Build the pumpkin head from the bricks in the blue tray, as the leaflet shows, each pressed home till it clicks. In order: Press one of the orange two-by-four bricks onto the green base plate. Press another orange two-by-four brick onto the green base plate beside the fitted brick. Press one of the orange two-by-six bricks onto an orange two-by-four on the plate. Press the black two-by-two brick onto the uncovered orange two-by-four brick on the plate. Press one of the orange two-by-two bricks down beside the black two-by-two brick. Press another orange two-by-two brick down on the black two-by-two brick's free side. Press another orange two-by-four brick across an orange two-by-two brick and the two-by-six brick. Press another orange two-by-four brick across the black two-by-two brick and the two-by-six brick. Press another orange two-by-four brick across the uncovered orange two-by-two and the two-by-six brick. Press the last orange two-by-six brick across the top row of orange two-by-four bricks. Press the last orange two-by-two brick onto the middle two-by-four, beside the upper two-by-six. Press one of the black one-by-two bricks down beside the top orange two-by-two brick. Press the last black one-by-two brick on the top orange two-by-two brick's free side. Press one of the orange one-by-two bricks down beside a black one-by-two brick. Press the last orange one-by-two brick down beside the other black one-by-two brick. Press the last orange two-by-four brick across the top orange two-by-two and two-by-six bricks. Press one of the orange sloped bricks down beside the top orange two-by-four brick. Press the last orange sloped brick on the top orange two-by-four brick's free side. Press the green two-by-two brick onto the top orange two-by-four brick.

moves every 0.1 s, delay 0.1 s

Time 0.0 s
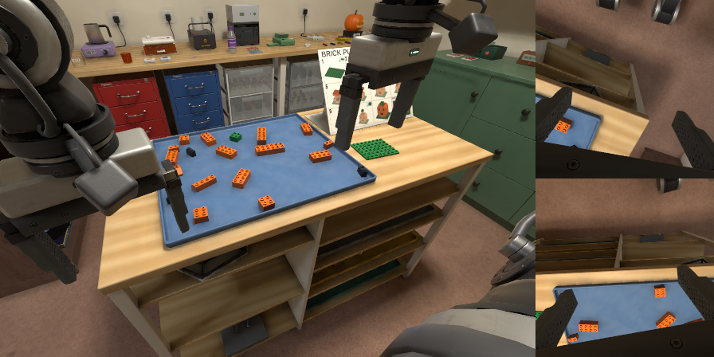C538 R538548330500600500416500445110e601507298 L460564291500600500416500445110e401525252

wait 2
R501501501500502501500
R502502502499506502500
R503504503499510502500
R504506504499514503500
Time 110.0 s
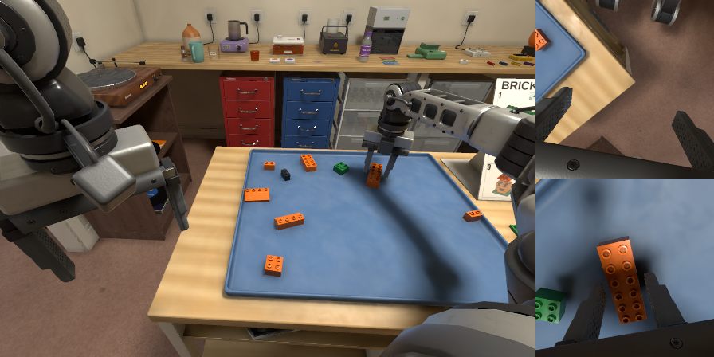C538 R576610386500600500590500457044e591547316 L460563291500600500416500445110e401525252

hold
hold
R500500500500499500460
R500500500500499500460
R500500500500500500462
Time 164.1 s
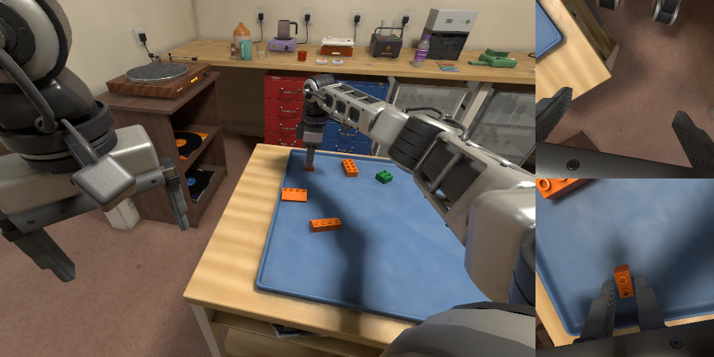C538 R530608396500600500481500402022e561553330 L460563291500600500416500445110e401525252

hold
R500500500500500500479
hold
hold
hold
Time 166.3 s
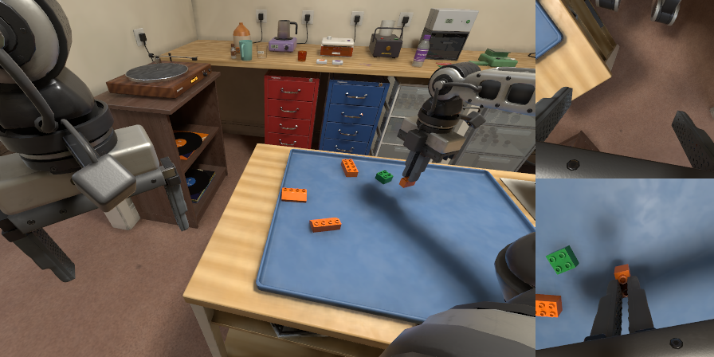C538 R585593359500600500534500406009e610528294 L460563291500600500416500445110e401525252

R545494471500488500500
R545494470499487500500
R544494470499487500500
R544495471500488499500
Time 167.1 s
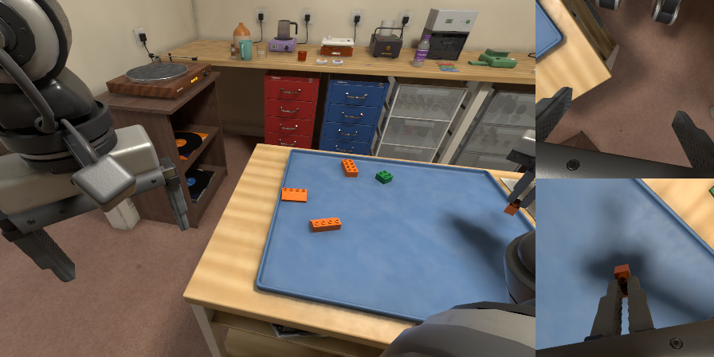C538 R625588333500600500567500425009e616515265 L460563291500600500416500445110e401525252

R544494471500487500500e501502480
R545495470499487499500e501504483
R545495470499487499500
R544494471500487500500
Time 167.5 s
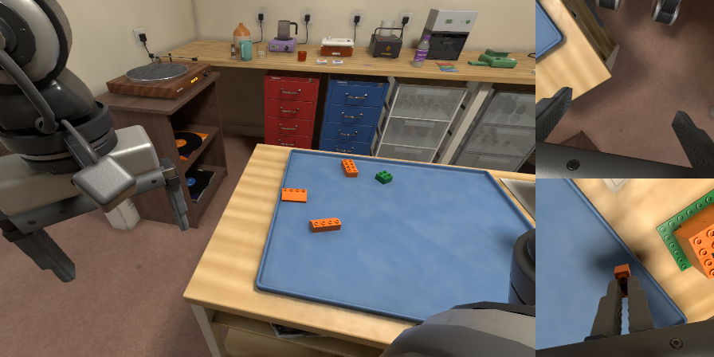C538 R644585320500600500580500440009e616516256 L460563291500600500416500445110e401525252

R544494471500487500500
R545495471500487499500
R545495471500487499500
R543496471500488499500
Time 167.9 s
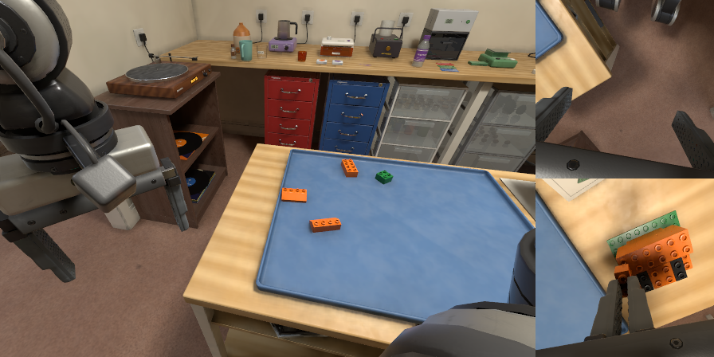C538 R664583307500600500590500456009e617519253 L460563291500600500416500445110e401525252

R539499475500489500500
R532503480499491500500
R519508488499494499500
R508511495
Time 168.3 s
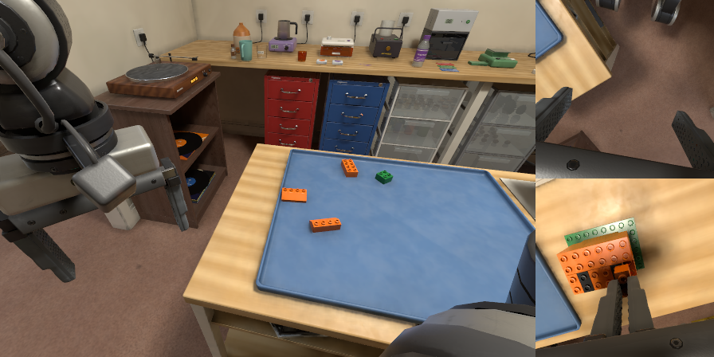C538 R679583297499600500595501469009e618524258 L460563291500600500416500445110e401525252

R502507499
hold
hold
hold
R498502498
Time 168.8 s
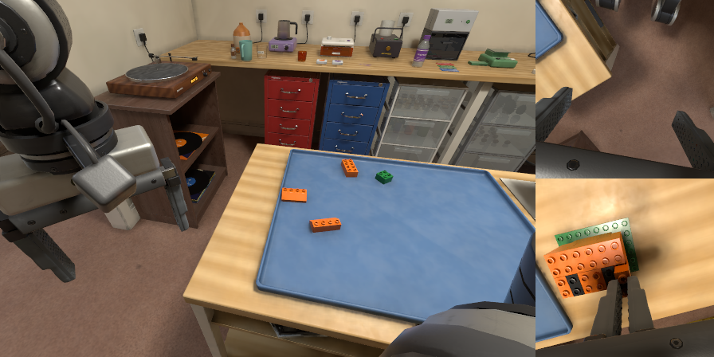C538 R680586296500600500596500471009e618526259 L460563291500600500416500445110e401525252

R497504497500500501500
R498505498
R499507500
R499510501
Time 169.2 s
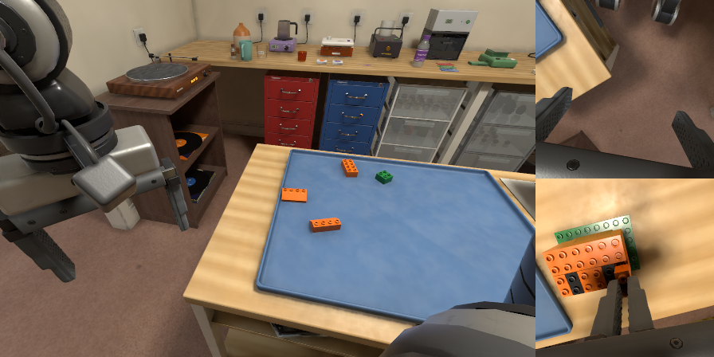C538 R679587295500600500596500471009e618526258 L460563291500600500416500445110e401525252

R499512501
R500510502
R500507501
R500504500
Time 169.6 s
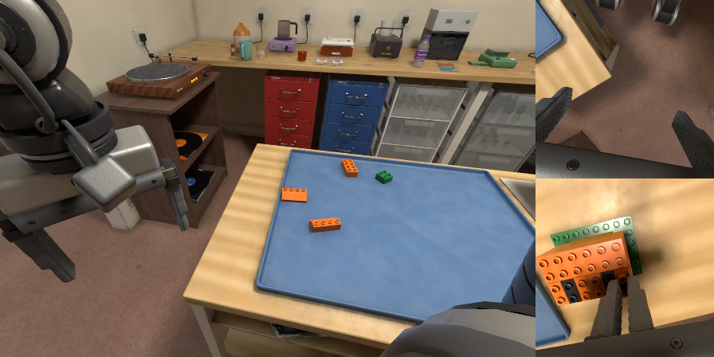C538 R679592296499600500596500471009e618528258 L460563291500600500416500445110e401525252

R500503500
R500503500
hold
hold
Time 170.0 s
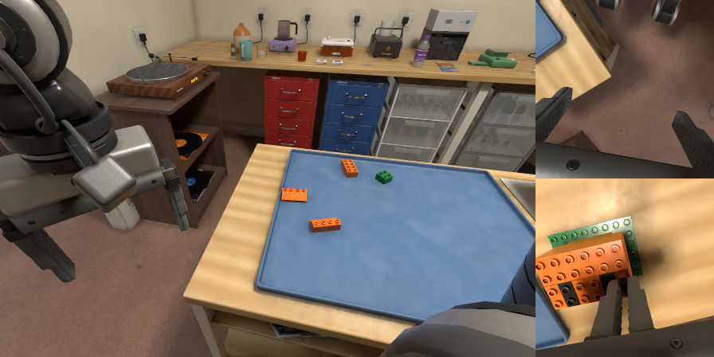C538 R679593296500600500596500471009e619529258 L460563291500600500416500445110e401525252

R500501500
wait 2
R500501500499500500510
R500501500499500500506
R500501500500500500500
R500501500
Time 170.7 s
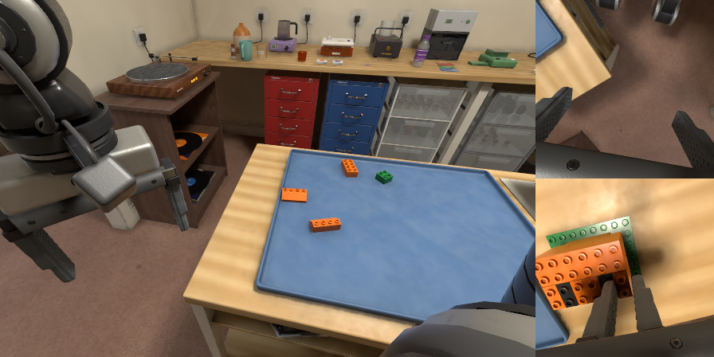C538 R679593296500600499596500471015e619529258 L460563291500600500416500445110e401525252

R500498500
R500493500
R503492499
R508495498
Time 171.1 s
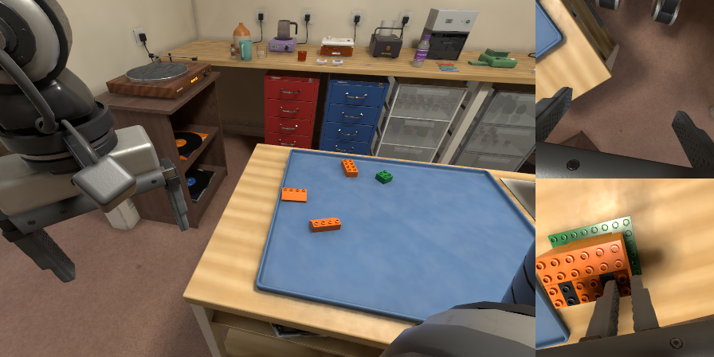C538 R679592296500600499596500471015e618528258 L460563291500600500416500445110e401525252

R509501498
R505505499
R501507500
R499508500
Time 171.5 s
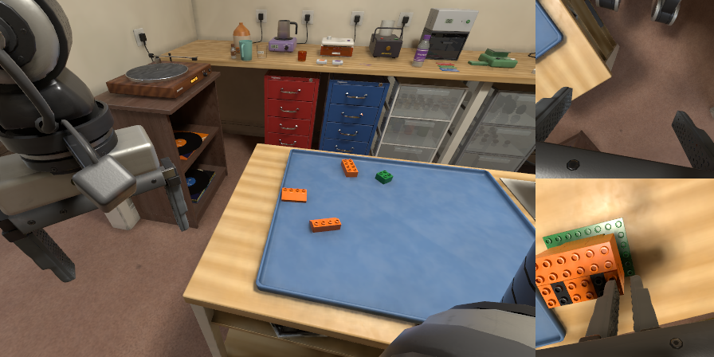C538 R682591295499600499596500471015e619530262 L460563291500600500416500445110e401525252

R499507500
R500507500
R499507500
hold
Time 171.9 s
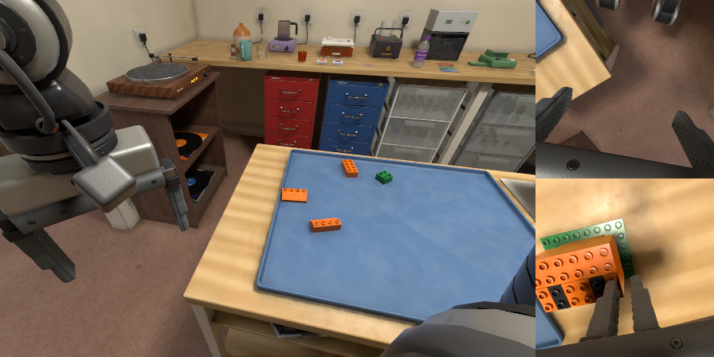C538 R682593295500600500596500470014e619531262 L460563291500600500416500445110e402525253

R499505500
R500500500
R500498500
hold
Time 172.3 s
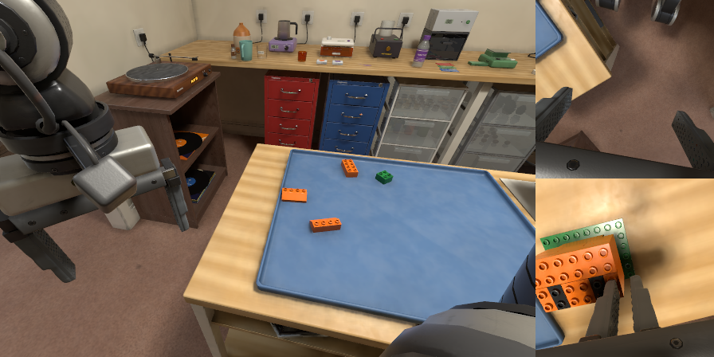C538 R682593295500600500596500470015e619531261 L460563291500600500416500445110e401525252

hold
hold
R497493503500500500529
R492487507e499492493
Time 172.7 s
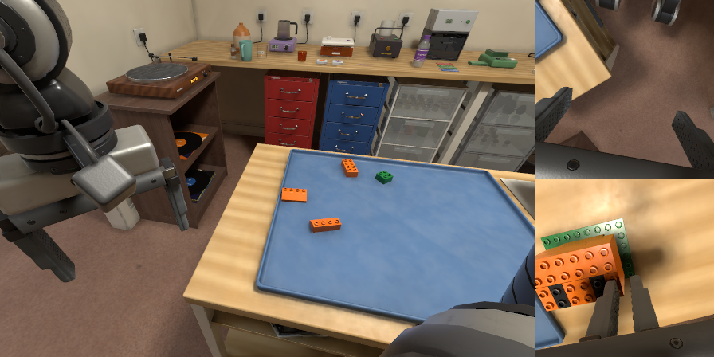C538 R682592295500600499596500471015e619530261 L460563291500600500416500445110e401525252

R479488517500499500500e499489487
R467494527500497500500
R460499533500497500500
R458502534500497500500
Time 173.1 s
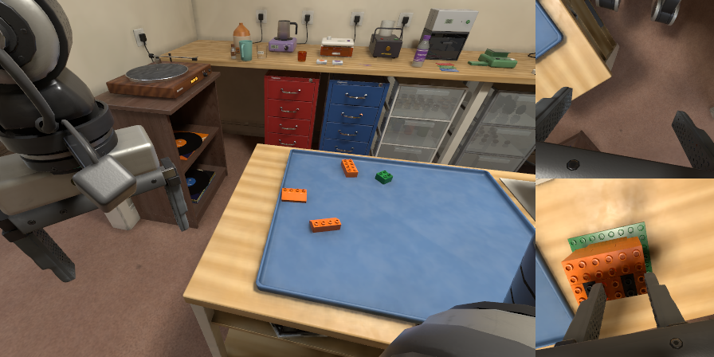C538 R673588302500600499596500473044e618525257 L460563291500600500416500445110e401525252

R457504535500497500500
R457505535500497501500e500498508
R457505536501496501500e500500510
R457505535501496500500e500500513
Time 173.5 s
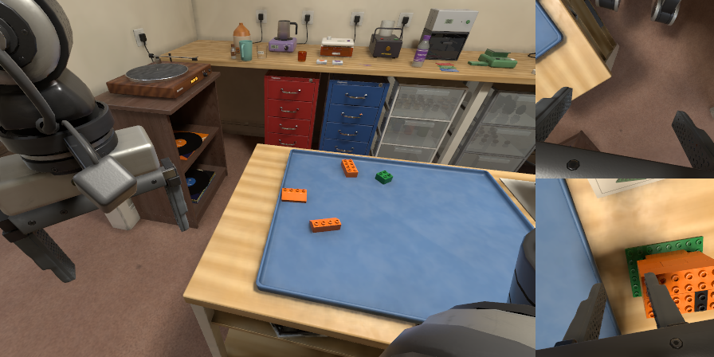C538 R654589318500600499597500477044e618522258 L460563291500600500416500445110e401525252

R457505535500497500500e499499518
R457504536500497501500e499502523
R457504535500497501500e499505526
R458505535500497500500
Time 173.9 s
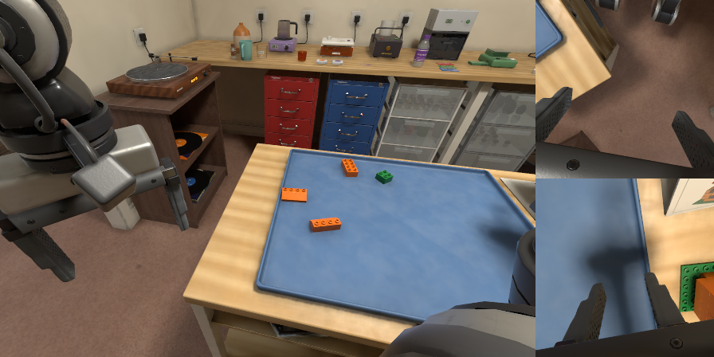C538 R636591333500600499598500482044e617522265 L460563291500600500416500445110e401525252

R458505535500497500500
R457505535500497500500
R457504535501497500500
R458504535501496500500
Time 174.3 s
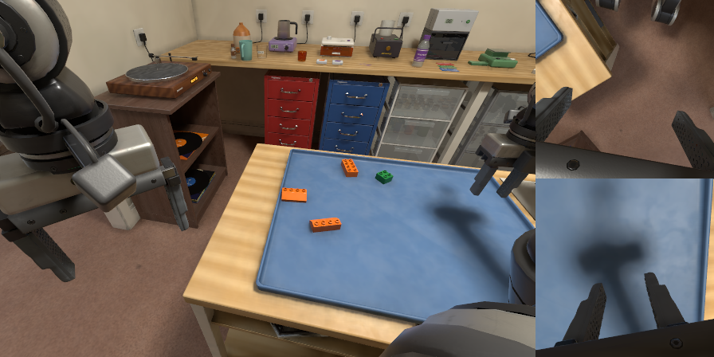C538 R617593349500600499599500487044e615524278 L460563291500600500416500445110e401525252

R458505535500496500500
R458505535500497500500
R457504535500497500500
R457504535500497500500
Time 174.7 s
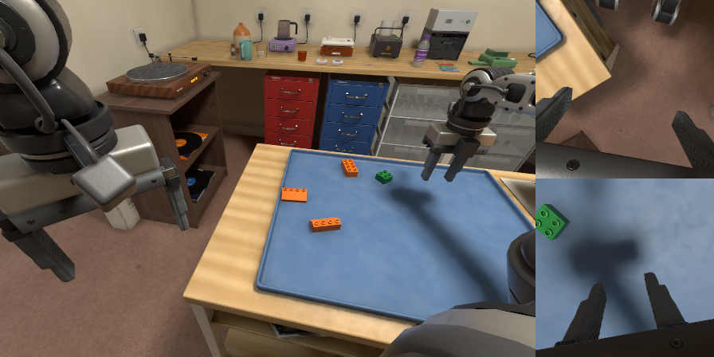C538 R598595364500600499600500492044e610531294 L460563291500600500416500445110e401525252

R457505536501497500500
R458505535501497500500
R458505535500497500500e464515536
R458505535500496500500
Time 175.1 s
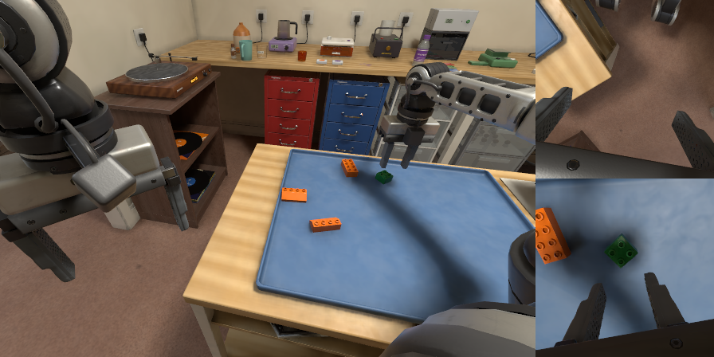C538 R579597380500600499600500496044e598541310 L460563291500600500416500445110e401525252

R462506532501497500500
R468511526501498500500
R480513516501498500500
R492513507
